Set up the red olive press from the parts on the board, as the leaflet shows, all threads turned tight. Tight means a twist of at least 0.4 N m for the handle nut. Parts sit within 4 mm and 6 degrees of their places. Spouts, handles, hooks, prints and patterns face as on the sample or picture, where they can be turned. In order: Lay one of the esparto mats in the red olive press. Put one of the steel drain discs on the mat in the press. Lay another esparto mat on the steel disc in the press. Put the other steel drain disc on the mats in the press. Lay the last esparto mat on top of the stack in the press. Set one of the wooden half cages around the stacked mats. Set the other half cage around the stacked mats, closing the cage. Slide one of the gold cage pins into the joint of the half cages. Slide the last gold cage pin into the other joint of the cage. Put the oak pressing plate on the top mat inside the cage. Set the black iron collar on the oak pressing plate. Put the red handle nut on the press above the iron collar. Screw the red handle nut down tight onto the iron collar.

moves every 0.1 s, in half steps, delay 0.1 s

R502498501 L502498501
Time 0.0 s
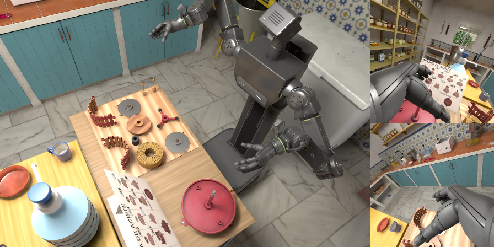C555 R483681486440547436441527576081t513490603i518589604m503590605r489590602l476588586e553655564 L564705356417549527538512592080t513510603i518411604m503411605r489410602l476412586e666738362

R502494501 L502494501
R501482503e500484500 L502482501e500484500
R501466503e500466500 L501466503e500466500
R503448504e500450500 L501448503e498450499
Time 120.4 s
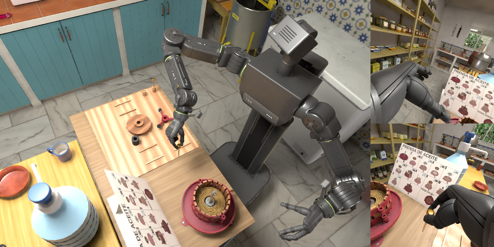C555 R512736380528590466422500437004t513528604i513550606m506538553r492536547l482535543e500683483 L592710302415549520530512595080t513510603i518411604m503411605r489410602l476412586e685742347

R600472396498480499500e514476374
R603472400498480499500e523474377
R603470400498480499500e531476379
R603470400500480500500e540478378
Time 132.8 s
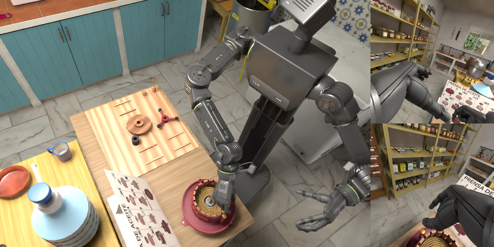C555 R555725316537590478448501414013t513522605i513557606m506536562r492534556l482533550e524675416 L593679302415549521530512595080t513510603i518411604m503411605r489410602l476412586e685712346

Re503488497 Le499486502
hold
R501496503
hold
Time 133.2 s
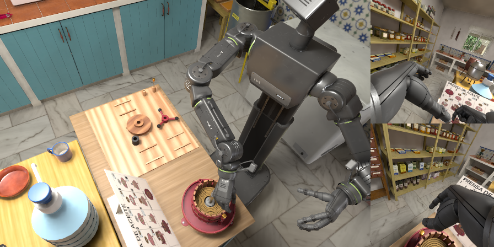C555 R555724316537590478448501414013t513522605i513557606m506536562r492534556l482533550e524672416 L593678302415549521530512595080t513510603i518411604m503411605r489410602l476412586e685709347

hold
R490500518498502499500t500497500i500502500
R479502535498504499500i500503500
R459508561500508500500
R443512585500510500500e437500569
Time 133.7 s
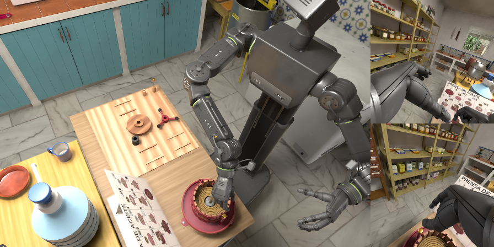C555 R554724318537590477447500415016t513519605i513560606m506536562r492534556l482533550e523672418 L593678302415549521530512595080t513510603i518411604m503411605r489410602l476412586e685709347

R427516606500514500500e426500588
R418518618500516500500e424500605
R415518625501516498500e429506613
R414520627501516498500e436508621
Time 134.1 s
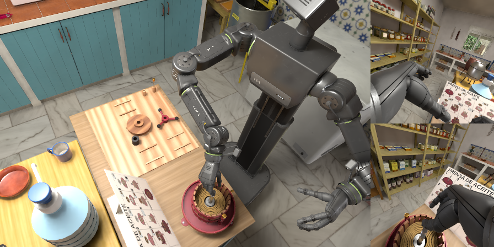C555 R542727334535590474441500419017t512519605i513560606m506536562r492534556l482533550e512672431 L593678302415549521530512595080t513510603i518411604m503411605r489410602l476412586e685709347

R414520627501516498500e445508627
R414522629500516500500e455504624
R414522629502516501500
R416520629502516501500
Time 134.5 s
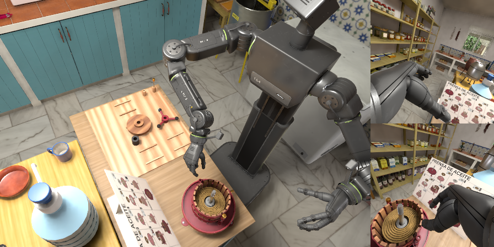C555 R528730353533590471434500425017t512519605i513560606m506536562r492534556l482533550e502673450 L593678302415549521530512595080t513510603i518411604m503411605r489410602l476412586e685709347

R417520632502518501500
R420522634500518500500
R425522638500518500500e501498637
R430522637501516498500
